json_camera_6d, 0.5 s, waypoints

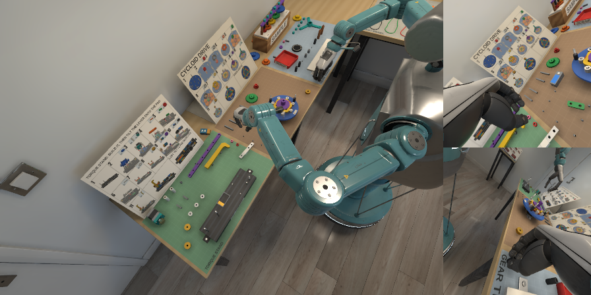R 495 -354 1139, 13 47 87, -78 59 -20, 4, tips 16 37 124, 24 56 125, 6 55 126. L 94 -85 917, 13 47 87, 62 65 -44, 16, tips 15 -31 125, 24 -63 126, 7 -63 126. Base. Camera 916, -13 -47 -87
{"right": {"position": [0.495, -0.354, 1.139], "rotation": [0.614, 0.651, -0.446, -0.778, 0.594, -0.205], "gripper": 0.004, "thumb": [0.016, 0.037, 0.124], "index": [0.024, 0.056, 0.125], "middle": [0.006, 0.055, 0.126]}, "left": {"position": [0.094, -0.085, 0.917], "rotation": [0.772, -0.598, 0.215, 0.623, 0.646, -0.442], "gripper": 0.016, "thumb": [0.015, -0.031, 0.125], "index": [0.024, -0.063, 0.126], "middle": [0.007, -0.063, 0.126]}, "base": [0.000, 0.000, 0.000]}

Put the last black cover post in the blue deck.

{"right": {"position": [0.477, -0.387, 1.061], "rotation": [0.614, 0.651, -0.446, -0.778, 0.594, -0.205], "gripper": 0.000, "thumb": [0.015, 0.041, 0.122], "index": [0.023, 0.054, 0.125], "middle": [0.006, 0.052, 0.124]}, "left": {"position": [0.094, -0.085, 0.917], "rotation": [0.772, -0.598, 0.215, 0.623, 0.646, -0.442], "gripper": 0.016, "thumb": [0.015, -0.031, 0.125], "index": [0.024, -0.063, 0.126], "middle": [0.007, -0.063, 0.126]}, "base": [0.000, 0.000, 0.000]}
